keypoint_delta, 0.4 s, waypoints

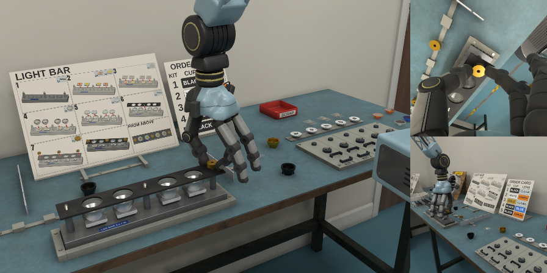R 0 401 816, -1 100 0, 84 0 -55, 20, tips 0 -23 176, 30 94 176, 0 20 178, -30 95 176. Base. Camera 1308, -2 39 92, 100 4 0

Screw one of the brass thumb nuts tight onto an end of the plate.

R499497500497500502507500500t500499500i500500500m500501500r500500500 B500500500
